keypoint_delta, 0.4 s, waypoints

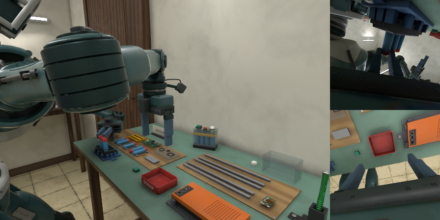R -31 189 536, 0 100 0, 62 0 -78, 99. L -278 270 795, -11 9 -99, 99 1 -11, 16. Base. Camera 347, -1 21 98, 100 3 0

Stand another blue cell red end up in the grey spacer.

R499500500502501500502499500 L500500500515499499485498502 B500500500
